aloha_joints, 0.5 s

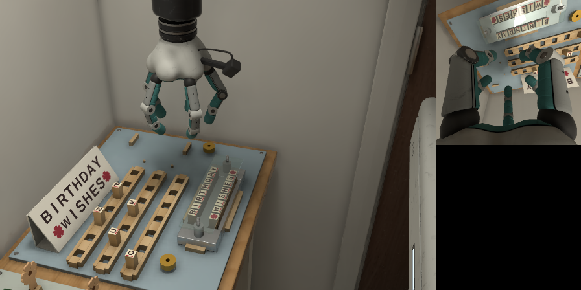R joints 27 35 107 0 38 -50, 520 -235 150, 0 0 -100, 92 38 0, 73, tips 0 -45 147, 42 -14 147, 26 36 147, -26 36 147, -42 -14 147. Torso joints 769. Base. Camera 234 445 597, 25 -78 -57, -95 -31 0
[0.476, 0.609, 1.863, 0.007, 0.670, -0.875, 0.46, 0.000, -0.045, 0.147, 0.042, -0.014, 0.147, 0.026, 0.036, 0.147, -0.026, 0.036, 0.147, -0.042, -0.014, 0.147, 0.769, 0.000, 0.000, 0.000]

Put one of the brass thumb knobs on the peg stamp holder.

[0.479, 0.612, 1.856, 0.007, 0.674, -0.861, 0.56, 0.000, -0.047, 0.147, 0.045, -0.014, 0.147, 0.028, 0.038, 0.147, -0.028, 0.038, 0.147, -0.045, -0.015, 0.147, 0.769, 0.000, 0.000, 0.001]
